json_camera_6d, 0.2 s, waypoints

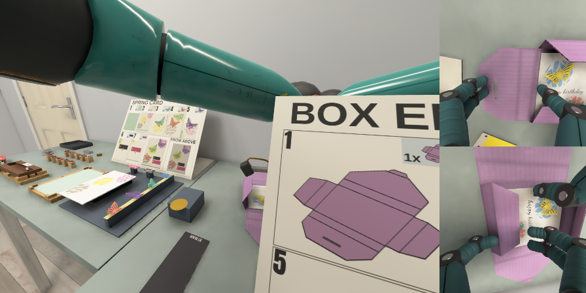R 191 120 413, -25 91 34, -95 -29 9, 42, tips 0 -30 129, 12 29 131, -12 30 131. L 122 156 312, 0 95 32, 20 -31 93, 81, tips 0 50 146, 12 -49 146, -12 -48 147. Base. Camera 262, 0 -95 -30
{"right": {"position": [0.191, 0.120, 0.413], "rotation": [-0.180, 0.300, -0.937, -0.952, -0.293, 0.089], "gripper": 0.042, "thumb": [0.000, -0.030, 0.129], "index": [0.012, 0.029, 0.131], "middle": [-0.012, 0.030, 0.131]}, "left": {"position": [0.122, 0.156, 0.312], "rotation": [-0.979, -0.069, 0.190, 0.202, -0.315, 0.927], "gripper": 0.081, "thumb": [0.000, 0.050, 0.146], "index": [0.012, -0.049, 0.146], "middle": [-0.012, -0.048, 0.147]}, "base": [0.000, 0.000, 0.000]}

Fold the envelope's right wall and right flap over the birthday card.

{"right": {"position": [0.199, 0.107, 0.409], "rotation": [-0.171, 0.298, -0.939, -0.962, -0.258, 0.093], "gripper": 0.043, "thumb": [0.000, -0.031, 0.130], "index": [0.012, 0.029, 0.131], "middle": [-0.012, 0.030, 0.131]}, "left": {"position": [0.118, 0.154, 0.309], "rotation": [-0.979, -0.067, 0.191, 0.202, -0.306, 0.930], "gripper": 0.073, "thumb": [0.000, 0.046, 0.146], "index": [0.012, -0.045, 0.146], "middle": [-0.012, -0.045, 0.147]}, "base": [0.000, 0.000, 0.000]}
